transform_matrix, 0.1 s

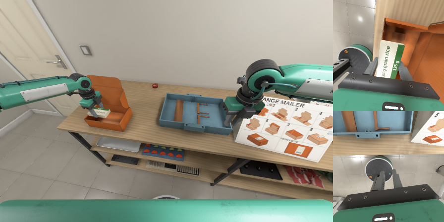R 418 -264 1135, 0 0 -100, 0 -100 0, 22. L 612 418 999, -1 0 -100, 98 -18 -1, 57. Base. Head 0 46. Camera 136 1 1496, 70 0 -72, 0 -100 0
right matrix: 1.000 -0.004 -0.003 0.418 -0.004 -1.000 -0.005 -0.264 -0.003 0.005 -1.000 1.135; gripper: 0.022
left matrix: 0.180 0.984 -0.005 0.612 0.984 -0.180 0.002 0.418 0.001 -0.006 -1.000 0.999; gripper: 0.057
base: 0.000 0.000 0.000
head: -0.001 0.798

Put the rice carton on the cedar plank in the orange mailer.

right matrix: 1.000 -0.004 -0.002 0.418 -0.004 -1.000 -0.005 -0.264 -0.002 0.005 -1.000 1.135
left matrix: 0.179 0.984 -0.002 0.612 0.984 -0.179 0.001 0.416 0.000 -0.002 -1.000 0.987; gripper: 0.040
